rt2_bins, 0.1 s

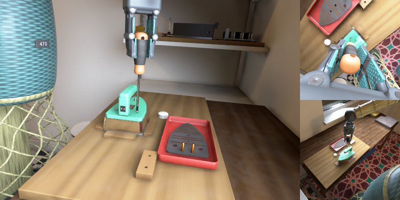R 604 -98 237, 0 0 -100, -78 -62 0, 31. Camera 798 -593 280, -29 90 -31, 94 32 5

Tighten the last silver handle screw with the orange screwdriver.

0 129 128 128 127 128 85 197
